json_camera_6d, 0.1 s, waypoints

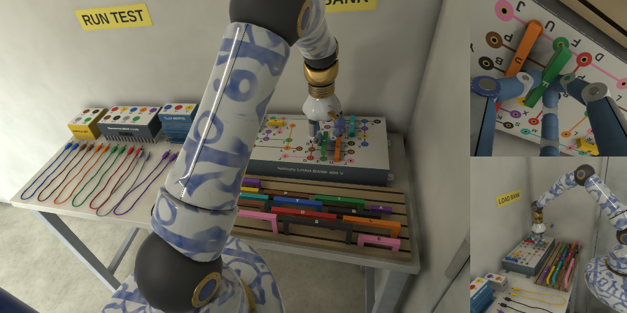R 233 -44 827, 20 73 66, -94 -4 33, 4, tips 0 -16 145, 4 5 145, -5 5 144. Base. Camera 645, -17 -72 -67
{"arm": {"position": [0.233, -0.044, 0.827], "rotation": [-0.268, 0.686, -0.676, -0.942, -0.040, 0.333], "gripper": 0.004, "thumb": [0.000, -0.016, 0.145], "index": [0.004, 0.005, 0.145], "middle": [-0.005, 0.005, 0.144]}, "base": [0.000, 0.000, 0.000]}

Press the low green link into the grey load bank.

{"arm": {"position": [0.233, -0.040, 0.830], "rotation": [-0.262, 0.685, -0.680, -0.949, -0.053, 0.312], "gripper": 0.048, "thumb": [0.000, 0.020, 0.118], "index": [-0.034, -0.019, 0.097], "middle": [0.032, -0.019, 0.099]}, "base": [0.000, 0.000, 0.000]}
